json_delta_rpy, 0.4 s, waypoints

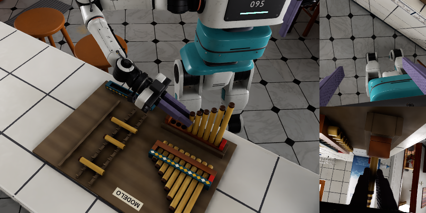R 429 -270 1003, 62 72 -32, -76 65 -1, 14. L 287 98 1201, 0 0 -100, 0 -100 0, 128. Base. Camera 894 -470 1668, -62 14 -77, 17 98 4

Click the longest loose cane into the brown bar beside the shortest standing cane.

{"right": {"position": {"x": -0.5, "y": -0.6, "z": 3.3}, "rotation": {"roll": -0.9, "pitch": 1.3, "yaw": 0.1}, "grip": 0.00}, "left": {"position": {"x": 2.1, "y": -0.9, "z": -0.5}, "rotation": {"roll": 0.1, "pitch": 0.2, "yaw": 0.0}}, "base": {"forward": 0.0, "left": 0.1, "turn_left": 0.0}}
